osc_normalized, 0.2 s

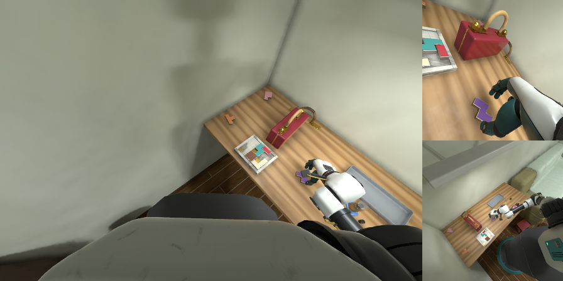R 294 -414 859, 0 0 -100, 94 -33 0, 58, tips 15 10 125, 24 83 125, 7 83 126, -10 40 66, -22 39 60. Base. Camera 56 -4 1544, 50 2 -86, 3 -100 0

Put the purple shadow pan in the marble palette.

[0.002, -0.007, -0.138, 0.000, 0.000, 0.000, -0.21, 0.000, 0.000, 0.000, 0.000, 0.000, 0.000, 0.000, 0.000, 0.000, 0.000, 0.000, 0.000, 0.000, 0.000, 0.000, 0.000, 0.000, 0.000]
